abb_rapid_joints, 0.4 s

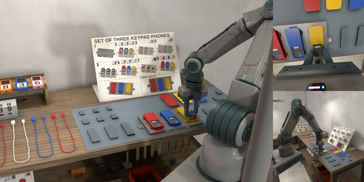R joints -83 -42 -113 133 -65 46 46, 333 -257 51, 2 -8 -100, -48 -88 6, 33. Torso joints 531. Base. Camera -242 778 716, 58 -68 -44, -76 -65 2
MoveAbsJ [-83.0,-41.9,-112.6,132.8,-65.4,46.0,45.8], vmax, fine, tool0;
g_MoveTo 33.3;
Set_torso [531.0];
Set_base [0.0,0.0,0.0];

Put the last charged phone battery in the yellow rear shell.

MoveAbsJ [-83.9,-42.4,-113.7,132.8,-66.6,45.6,46.8], vmax, fine, tool0;
g_MoveTo 31.3;
Set_base [0.2,0.0,0.0];
